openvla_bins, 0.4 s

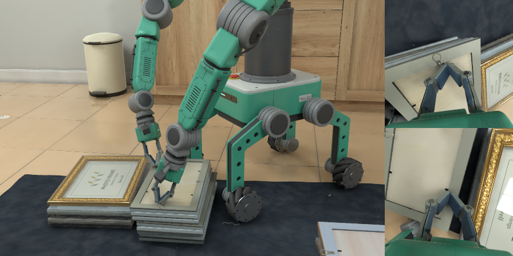R -126 121 1488, 24 97 -3, -95 24 19, 0. L -95 209 1266, -33 86 38, -93 -36 2, 0. Base. Camera 774, -3 -94 -35

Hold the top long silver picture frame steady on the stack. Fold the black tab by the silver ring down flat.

128 128 128 128 128 128 0 129 116 128 128 128 128 0 128 128 128
